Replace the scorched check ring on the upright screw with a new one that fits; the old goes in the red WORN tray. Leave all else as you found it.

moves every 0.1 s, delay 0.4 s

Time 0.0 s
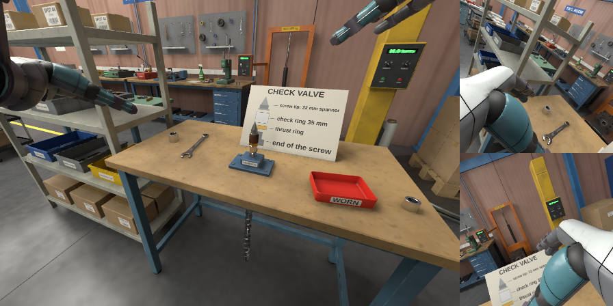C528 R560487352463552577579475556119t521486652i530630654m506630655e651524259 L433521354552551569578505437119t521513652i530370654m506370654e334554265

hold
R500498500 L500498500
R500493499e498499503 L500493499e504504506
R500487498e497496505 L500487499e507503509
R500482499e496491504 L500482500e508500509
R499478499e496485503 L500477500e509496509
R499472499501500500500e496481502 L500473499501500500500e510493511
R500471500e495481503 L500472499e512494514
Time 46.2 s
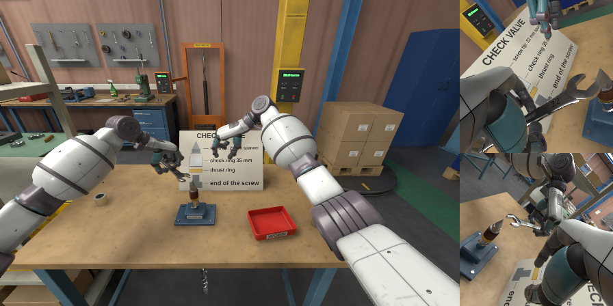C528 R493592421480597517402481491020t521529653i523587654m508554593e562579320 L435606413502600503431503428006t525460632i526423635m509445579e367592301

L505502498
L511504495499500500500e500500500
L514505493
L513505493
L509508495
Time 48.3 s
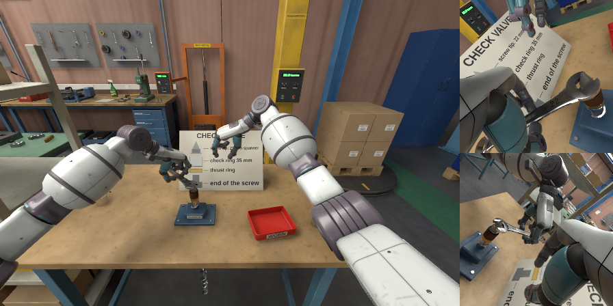C528 R492592421480597517402482491020t521529653i523587654m508554593e562579320 L443614410500600502431502428006t524461632i526423635m509445579e368595300

L502500502
L503499502
L501499501
L500499500
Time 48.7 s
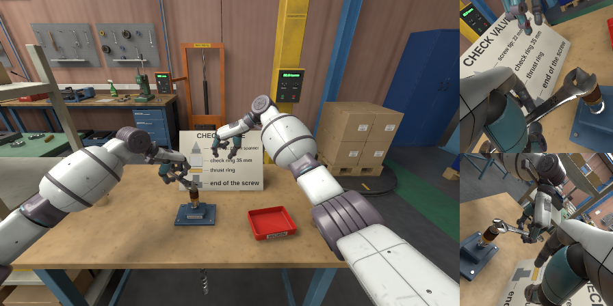C528 R493592421480597517402481491020t521529653i523587654m508554593e562579320 L442615408499600505431503428006t525461633i526423635m509445579e366595298

hold
hold
L499500499500498500500
L498500497500496500500
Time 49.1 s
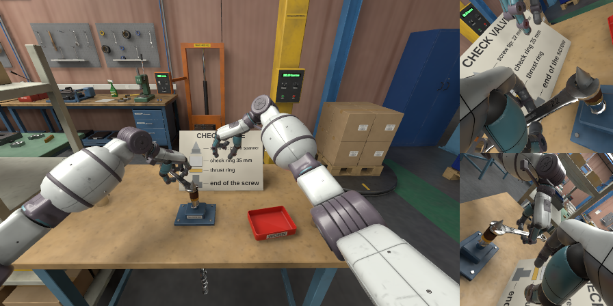C528 R493592421480597517402481491020t521529653i523587654m508554593e562579320 L442615409497600506431502428006t525461633i527423635m509445579e367596298

L496501495500494500500
L495501494500493500500
L495501493500492500500
L493500491500491500500
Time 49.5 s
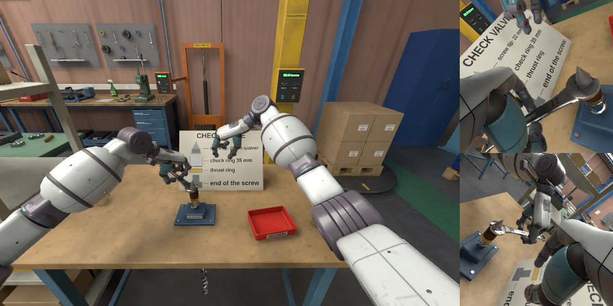C528 R492592421480597517402481491020t521529653i523587654m508554593e562579320 L442615409497600506432502427006t525461633i527423635m509445579e367596298

L492500489500489500500
L492499487500488500500
L492500485500486500500
L492500484500485500500
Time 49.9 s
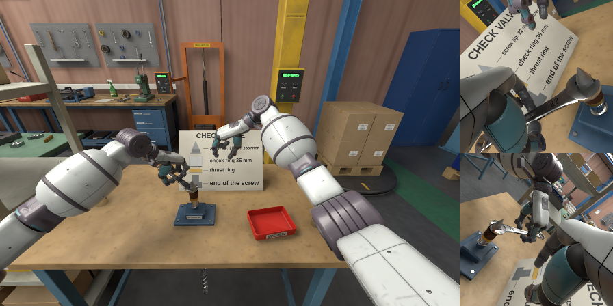C528 R492592421480597517402481491020t521529653i523587654m508554593e561579319 L440616407497600505440502420005t524459632i526421635m509445579e364596296

L493500484500485500500
L494499484500486500500
L495499485500486500500
L496498486500486500500
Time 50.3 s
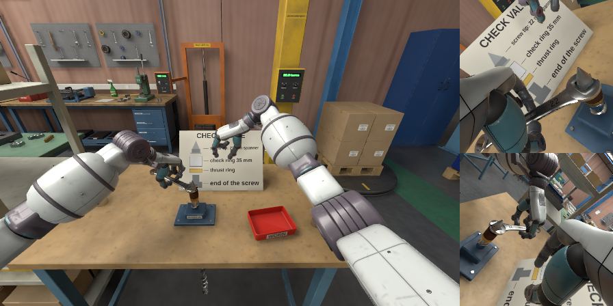C528 R492592421480597517402481491020t521529653i523587654m508554593e562579319 L438616403496600504455502411005t524459632i526421635m509445579e362596292

L497498488500488500500
L498498490500491500500
L499499494500494500500
L500499497500496501500
